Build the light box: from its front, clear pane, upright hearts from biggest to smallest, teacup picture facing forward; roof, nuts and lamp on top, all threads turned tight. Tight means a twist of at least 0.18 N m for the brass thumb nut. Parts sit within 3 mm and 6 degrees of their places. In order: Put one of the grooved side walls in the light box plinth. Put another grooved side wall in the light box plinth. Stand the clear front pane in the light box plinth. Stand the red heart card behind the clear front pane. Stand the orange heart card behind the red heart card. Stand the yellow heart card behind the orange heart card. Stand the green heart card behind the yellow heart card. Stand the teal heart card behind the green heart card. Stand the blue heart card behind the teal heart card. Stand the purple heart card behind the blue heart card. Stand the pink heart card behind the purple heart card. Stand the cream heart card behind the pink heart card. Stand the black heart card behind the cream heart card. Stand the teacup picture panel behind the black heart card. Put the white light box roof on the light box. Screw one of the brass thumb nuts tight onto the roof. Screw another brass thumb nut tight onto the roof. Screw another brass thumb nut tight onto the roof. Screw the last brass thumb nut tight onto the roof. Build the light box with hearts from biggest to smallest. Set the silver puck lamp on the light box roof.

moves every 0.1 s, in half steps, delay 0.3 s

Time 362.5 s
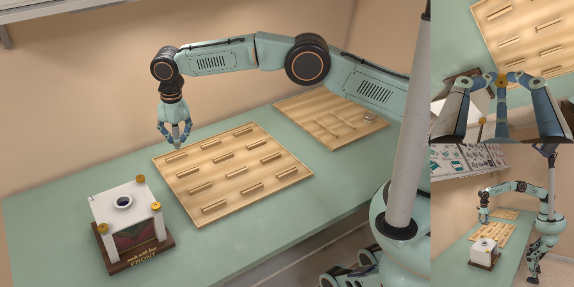C538 R468671467500600500593500463020t500481646i515508646m484508646e553600451

B500503500
B499506500
B498511500
R499500498 B497515500
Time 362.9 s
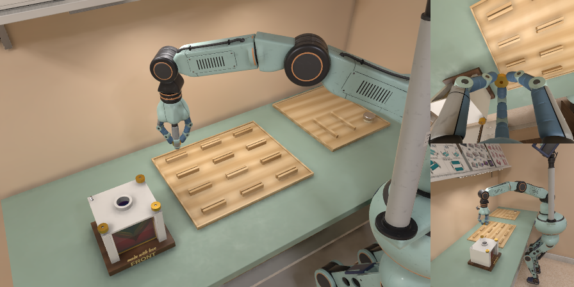C538 R468671467500600500593500463020t500481646i515508646m485508646e553600451

B497519500
B496522500
B496526500
B495529500
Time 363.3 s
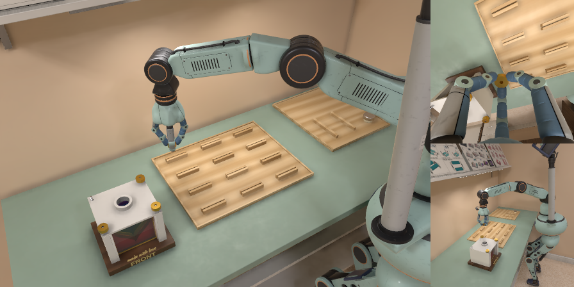C538 R463670463500600500593500463020t500481646i515508646m485508646e548600447

B495531500
B495534499
B494536499
B494537500
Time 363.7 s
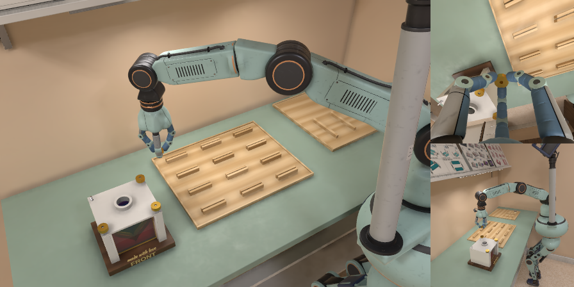C538 R454670455500600500593500463020t500481646i515508646m485508646e538600439

B494537500
B494538500
B494537500
B494536500
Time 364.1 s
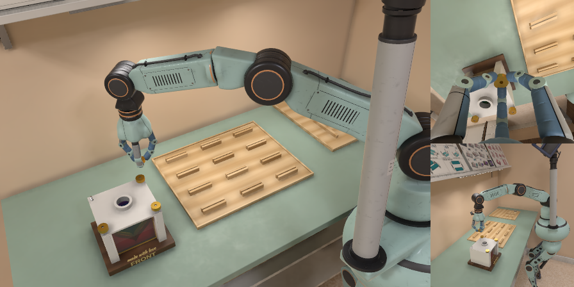C538 R443670447500600500593500463020t500481646i515508646m485508646e529600432

B494536500
B494535500
B494532500
Rt500511495i490492495m510492494 B495529500
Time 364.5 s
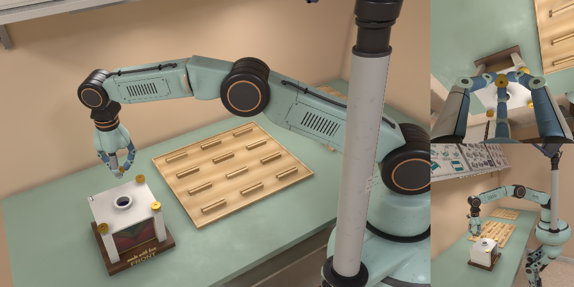C538 R429670435500600500593500463020t500481646i515508646m485508646e513600419

B496526500
B497523500
B497518499
B497515499
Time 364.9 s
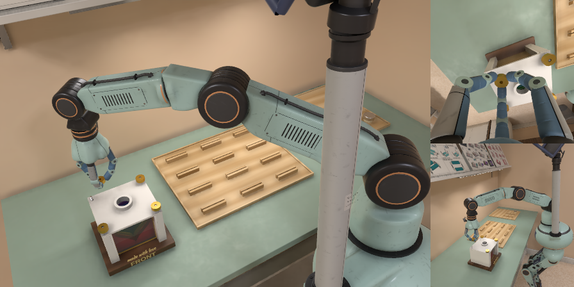C538 R418670427500600500593500463020t500481646i516508647m485508646e503600411

B498511500
B499506501
hold
hold
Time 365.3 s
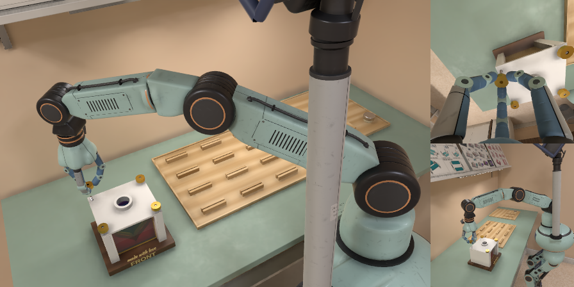C538 R413670423500600500593500463020t500481646i516508647m485508646e498600407

hold
hold
hold
hold
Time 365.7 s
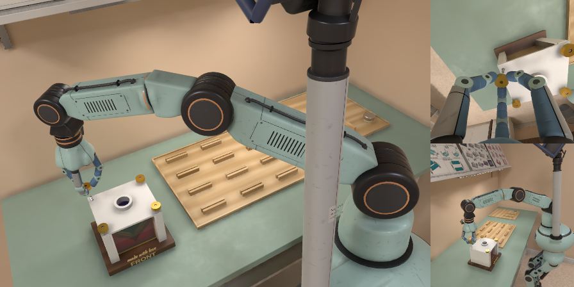C538 R413670423500600500593500463020t500481646i516508647m485508646e497600406

hold
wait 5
R503510501
R506520500
R506524500
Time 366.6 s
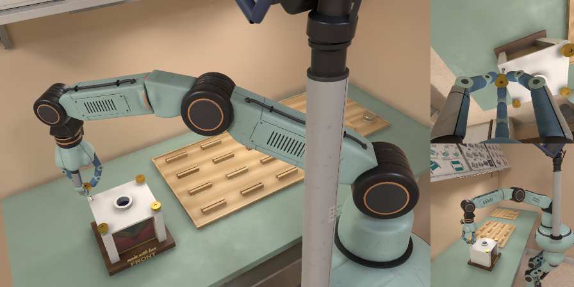C538 R412670422500600500593500463020t500481646i516508647m485508646e497600406

R502520499
R500512500
hold
hold
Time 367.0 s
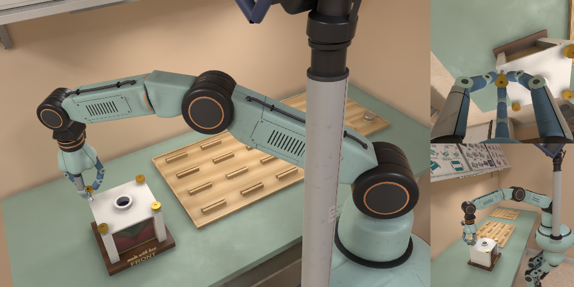C538 R413674422500600500593500463020t500481646i516508647m485508646e497599406

Rm509492495
hold
R500506500
R500510500
R500512500
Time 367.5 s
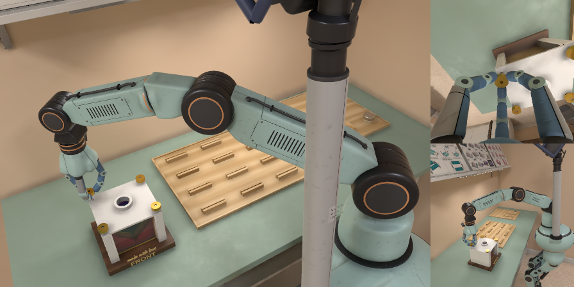C538 R413675422500600500593500463020t500481646i516508647m485508646e497599406

R500510500
R500510500
R500510500
R500510500
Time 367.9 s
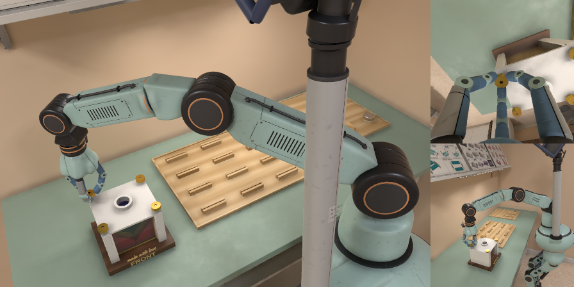C538 R413677422500600500593500463020t500481646i516508647m484508646e497600406

hold
R500500500
hold
R500500500
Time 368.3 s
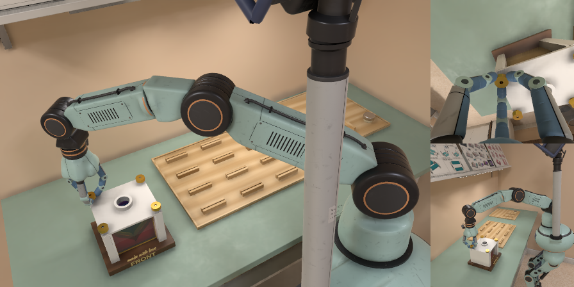C538 R413679422500600500593500463020t500481646i515508647m484508646e497601406

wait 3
R500500500500508500500
R500500500500528500500
R500500500500554500500
R501500502500582500500
R501500502500600500500
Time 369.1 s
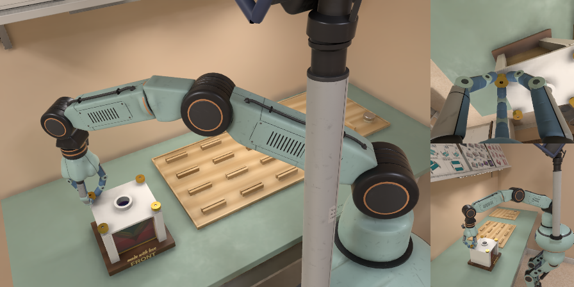C538 R413679422500600500591500458020t500481646i516507647m484508647e497600406

R501500502500608500500
R501500502500610500500
R501500502500610500500
R501500502500608500500
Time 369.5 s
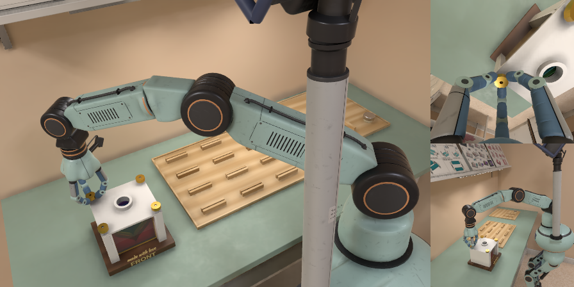C538 R413679422500600500557500418020t500481646i515507647m484508647e497601406

R501500502500608500500
R501500502498610501500
R503500501498610501500
R503500501500608500500
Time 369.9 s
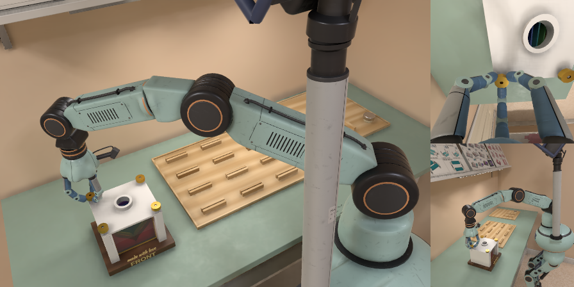C538 R413679422500600500479500402020t500482646i515508647m484509647e497601406

R500500500500608500500
R502500499500608500500
R502500499500610500500
R502500499500608500500
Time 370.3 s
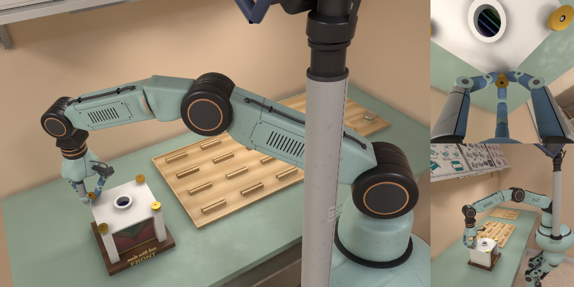C538 R413679422500600500410500457020t500482646i515508647m484509647e497600406

R502500499500610500500
R502500499498610501500
R502500499498608501500
R502500499500608500500
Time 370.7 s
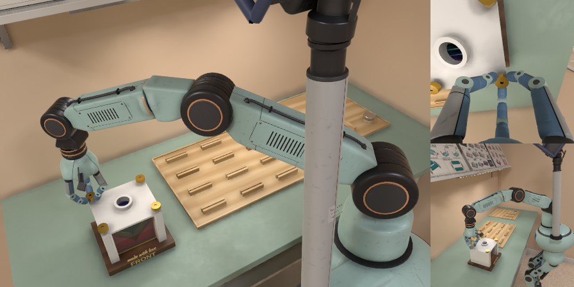C538 R413679422500600500404500527020t500482646i515508647m484509647e497600406

R499502498500608500500
R499500498500608500500t500511495i489492494
R501500497498608501500
R499502498498608501500
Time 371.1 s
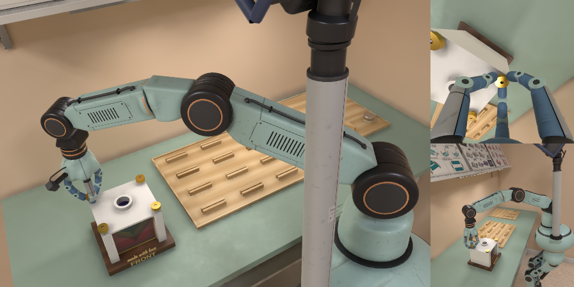C538 R413679422500600500463499593020t500482646i516508647m484509647e497601406

R499500498500608500500
R499500498500610500500
R499500498500610500500
R499500498500608500500
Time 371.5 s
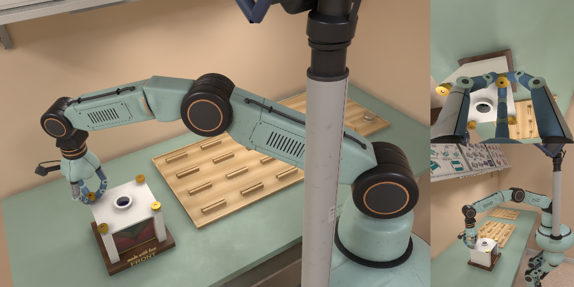C538 R413679423500600500542500591020t500482646i515508647m484509647e497601406

R499500498500608500500
R499500498500594500500
R499500498500552500500
hold
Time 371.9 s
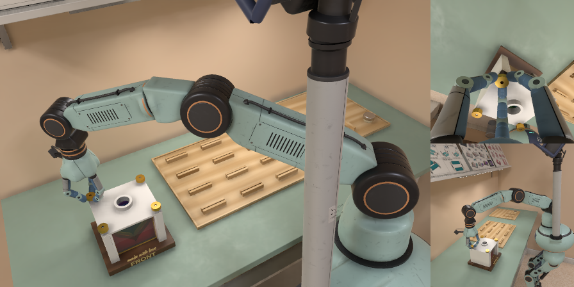C538 R413679422501600500595499532020t500482646i516508647m484509647e496602406

hold
R499500498501498502500t500509496i490494494m508492495
R499500498501496502500t500504498i496497498m503496498
R499500498498486501500t500499500i501500500m499500500
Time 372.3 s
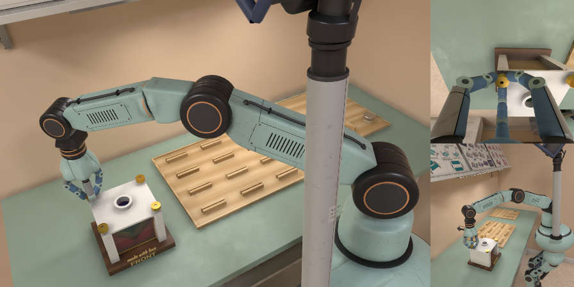C538 R413679422501600500600499499020t500482646i516508647m484509647e496602406

R499500498498472501500t500497500i502501500m497502500
R500500500500438500500t500495500i504502500m496503500
R500500500502406499500t500494500i505503500m495503500
R498502501500392500500i504502499
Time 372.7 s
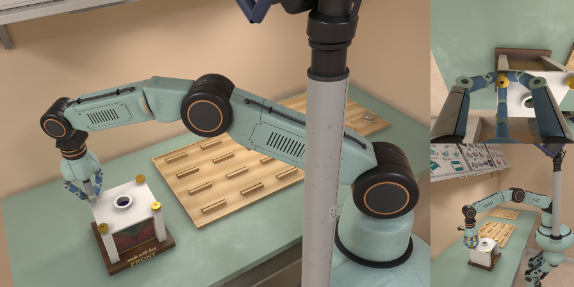C538 R413679422500600500600500506022t500481646i517509647m484510647e497601406

R500500500500390500500t500499501m498501500
R500500500500390500500i500501500
R500500500500388500500t500501500
R500500500500388500500i499500500
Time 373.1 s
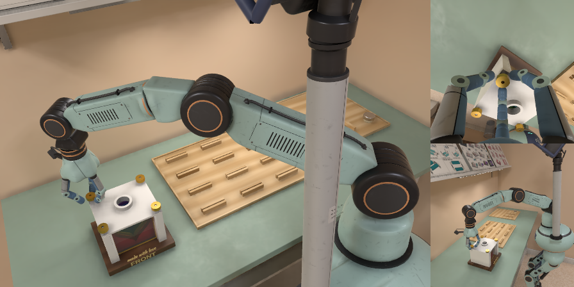C538 R413680422500600500573500568033t500475646i521512647m479512647e497601406

R500500500500388500500
R500500500500390500500
R498500501500390500500
R498500501502390499500
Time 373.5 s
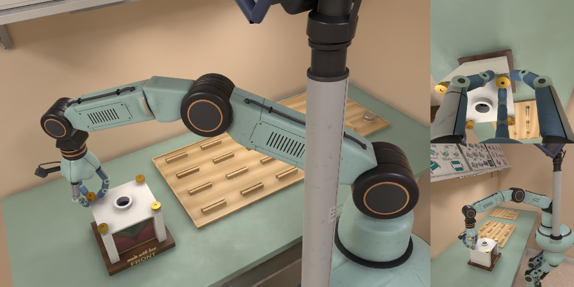C538 R413679422500600500498500600033t500476647i521513647m479513647e497601406

R500500500502388499500
R502500499500388500500
R500500500499390498500
R500500500500388500500
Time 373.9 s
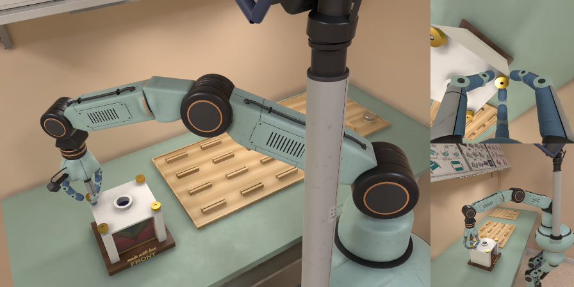C538 R413679422500600500432500574033t500476646i521512646m479513647e497601406

R500502500500388500500
R500500500502388499500
R500500500502390499500
R500500500500388500500
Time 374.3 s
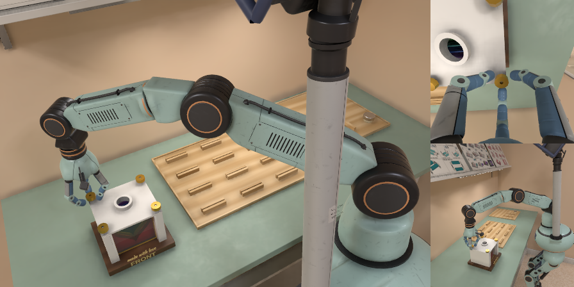C538 R413679422500600499401500489033t500476646i521512646m479513647e497601406

R500500500500388500500
R500500500502390499500
R500500500502390499500
R500500500500390500500
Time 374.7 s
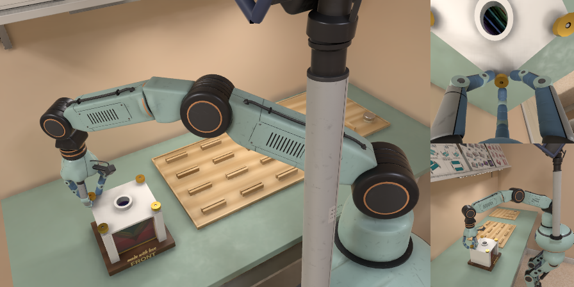C538 R413679422500600500442500419033t500476646i521512646m479513647e497601406

R500500500500388500500
R500500500502388499500
R500500500502390499500
R499500498500390500500
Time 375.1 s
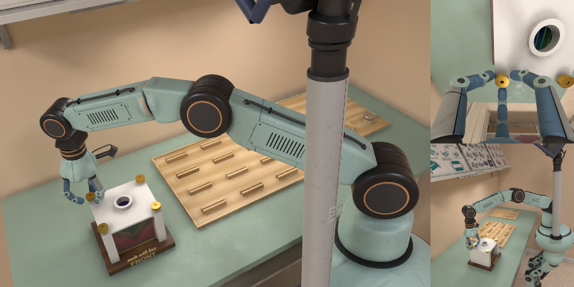C538 R413679422500600500521500402033t500476646i521512646m479513647e497601406

R500500500500398500500
R500500500500436500500
hold
R500500500500496500500
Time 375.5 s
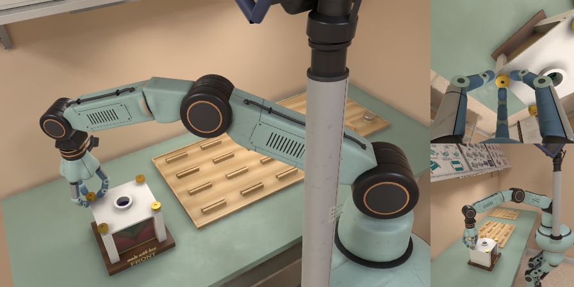C538 R413679422500600500586500449033t500476646i521512646m479513647e497601406

hold
hold
Rt500505500i496497500m504497500
hold
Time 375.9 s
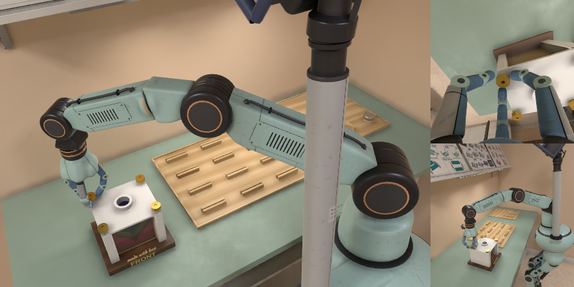C538 R413679422500600500594500467033t500476646i521512646m479513647e497601406

R501498502500504500500m505497500
R501498502500514500500t500505500i496498500m505497500
R500498500500528500500t500501500i496498500m505497500
R500500500500558500500t500499500i499500500m503499500
R500500500500588500500t500504498i495497497m505497497
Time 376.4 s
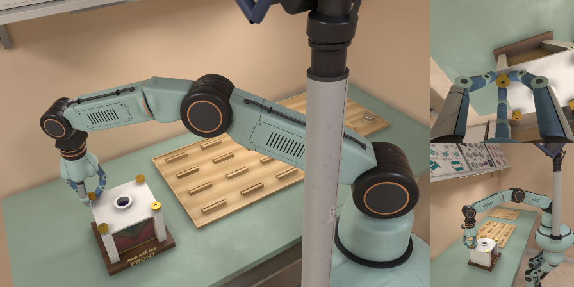C538 R413679422500600500594500466025t500480647i518510647m482510647e497601406

R500500500500602500500t500508496i490495494m509494494
R500500500500606500500t500511495i486494493m512492492
R500500500500608500500m512492493
R500500500498608501500t500509496
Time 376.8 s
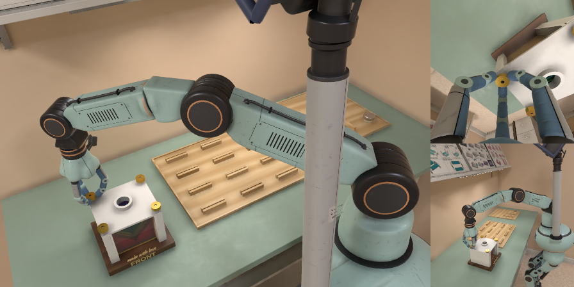C538 R413679422500600500572500431022t500480647i518509647m485510647e497601406

R500498500498604501500
R500498500500604500500
R499498498500606500500i487496494
R499498498500606500500
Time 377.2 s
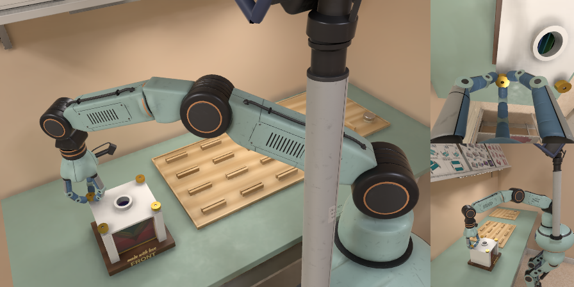C538 R413679422500600500500500400020t500482646i517508646m486510646e497601406

R500498500500606500500
R500498500500606500500
R499498498500608500500
R499498498498606501500
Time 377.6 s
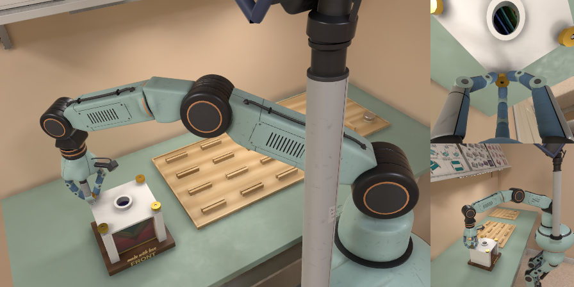C538 R413679422500600500430500429020t500482646i517508646m486510646e496601406

R500498500499606503500
R500498500500608500500
R500498500500606500500
R498498501500606500500
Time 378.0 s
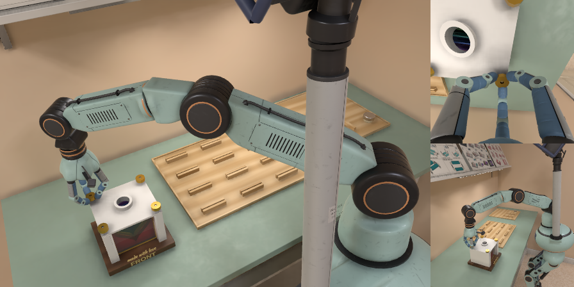C538 R413679422500600500401500510020t500482646i516508646m485509646e497601407

R500498500500606500500
R500498500501608502500i487497494
R500498500501606502500
R500498500500606500500
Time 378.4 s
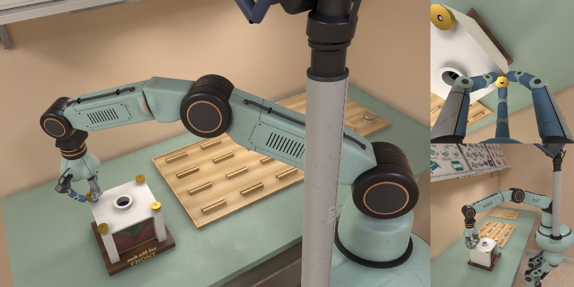C538 R413679422500600500430501571020t500482646i516508646m485509646e496602406

R498498501498608501500
R500498500501606502500
R500498500501606502500
R500498500500608500500
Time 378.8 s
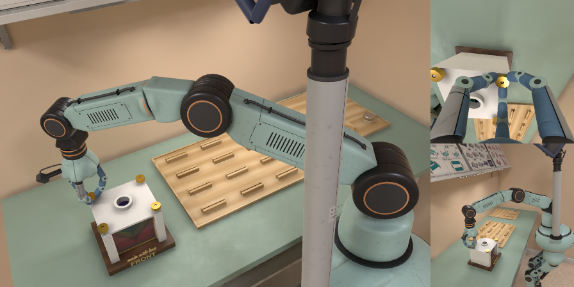C538 R413679422500600500503500600020t500482646i516508646m485510646e496601406

R500498500500604500500
R500498500500604500500
R500498500500606500500
R500498500500580500500
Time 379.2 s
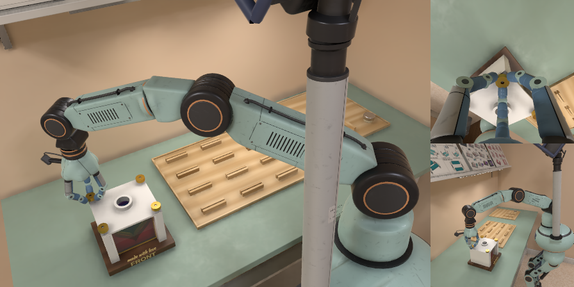C538 R413680422500600500580500560020t500482646i516509646m485510646e497601406

R500498500500538500500
hold
hold
R500498500500498500500t500506498i491497497m509495496
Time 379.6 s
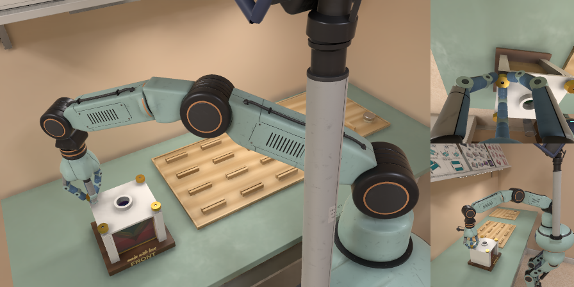C538 R413680422500600500600500503020t500483646i516509646m485510646e496601406

R500498500500496500500t500502499i497499499m503498499
R500498500500486500500t500499500i501501500m499501500
R502498499500472500500t500496500i503501500m497501500
R502498499500436500500t500496500i504502500m497502500
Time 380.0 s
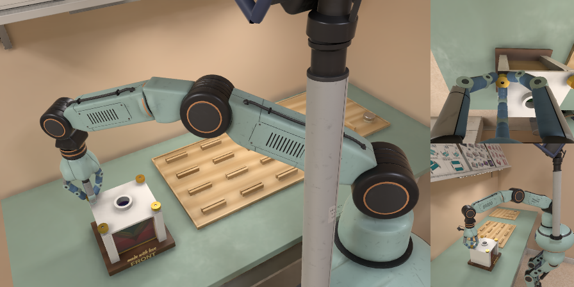C538 R413680422500600500600500500020t500483646i516509646m485510647e496601406

R500500500500400500500
R500502500500382500500t500498500i502501500m497502500
R500502500500380500500t500498500i501501500
R500500500500382500500m498500499
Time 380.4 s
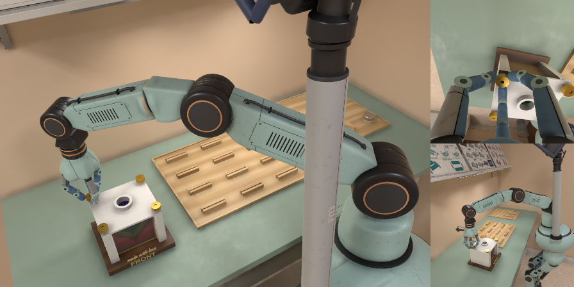C538 R413679422500600500597500525026t500479646i518510646m482511647e497601406

R500498500500380500500m499500500
R500500500500382500500
R500500500500380500500
R500500500500382500500
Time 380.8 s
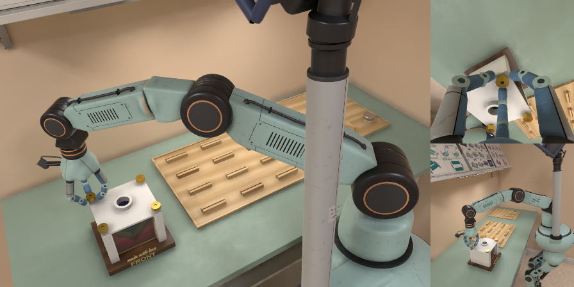C538 R413679422500600500531500595031t500476646i520512647m480512647e497601406

R500500500500380500500
R500500500500380500500
R500500500500380500500
R500500500502380499500
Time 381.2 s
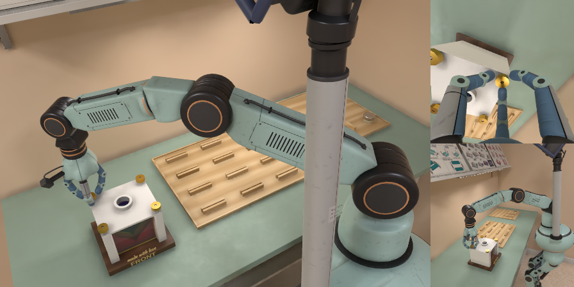C538 R413679422500600500446500584032t500476646i521512647m479513647e497601407

R500500500502382499500
R500500500500380500500
R500500500500380500500
R500500500502380499500
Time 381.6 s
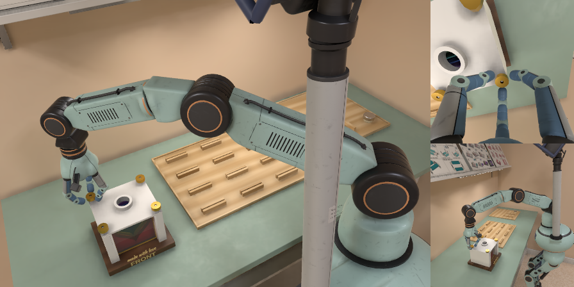C538 R413679422500600500400500510032t500476646i521512647m479513647e497601406

R500500500502378499500
R500500500499380498500
R500500500499382498500
R500500500500382500500
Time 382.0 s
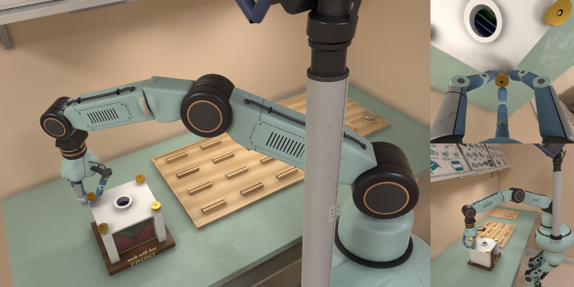C538 R413679422500600500431500428032t500476646i521512647m479513647e497601406

R500500500501380502500
R500500500500380500500
R500500500502380499500
R500500500502380499500
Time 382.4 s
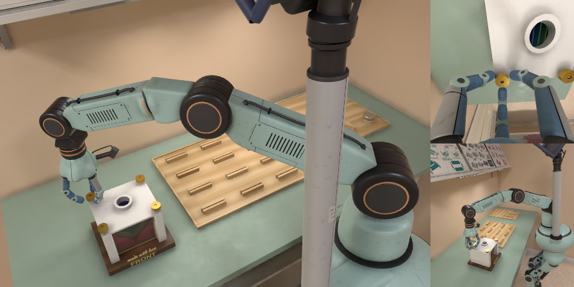C538 R413679422500600500513500401032t500476646i521512647m479513647e497601406

R500500500500390500500
R500500500500428500500
hold
hold
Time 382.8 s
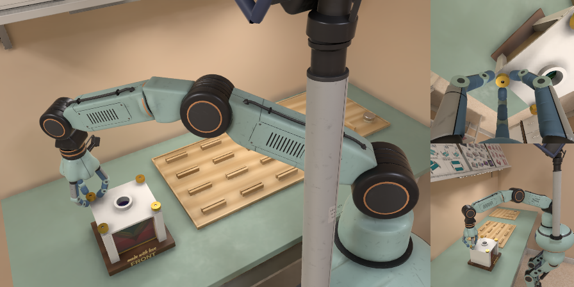C538 R413679422500600501579500439032t500476646i521512647m479513647e496601406

hold
Rt500504501i496497500m505497500
hold
R500502500500508500500t500504500i496497500m505497500
R500502500500518500500t500506500i495498500m505497500
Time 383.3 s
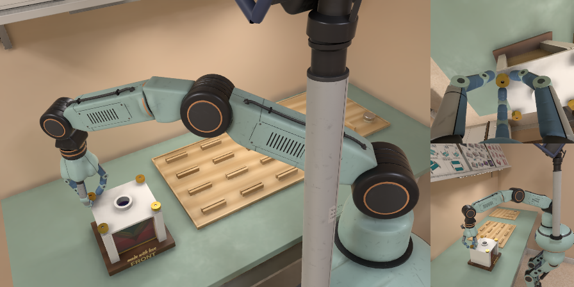C538 R413679422500600501594500466032t500476646i521512647m479513647e497601406

R500500500500542500500t500506500i499500500m501499500
R500500500500576500500t500501500i498500500m502498499
R500502500498598501500t500503497i493497496m507495496
R500500500498606501500t500507496i488494494m511492494
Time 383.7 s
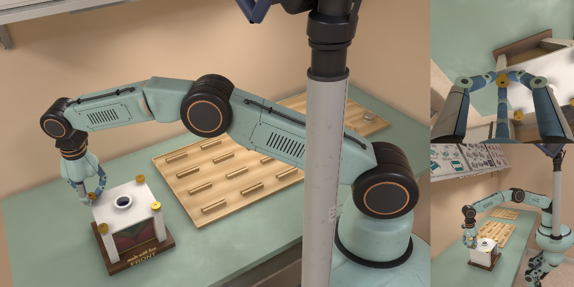C538 R413679422500600501590500456022t500481647i517509647m484510648e497601406

R500500500500604500500t500510495i485492492m513492493
R500500500500604500500i486493493
R502498499500606500500m512494494
R502498499500608500500
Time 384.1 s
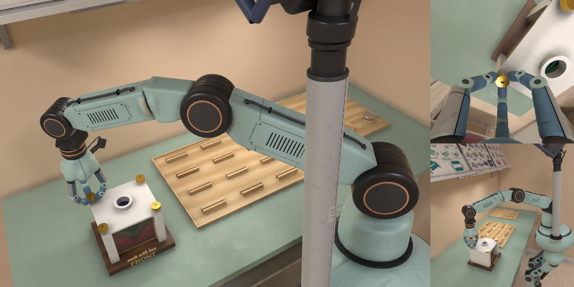C538 R413679422500600500547500412021t500482646i517509647m485509647e496601406

R500498500500604500500
R500498500500604500500
R502498499498608501500
R502498499498606501500
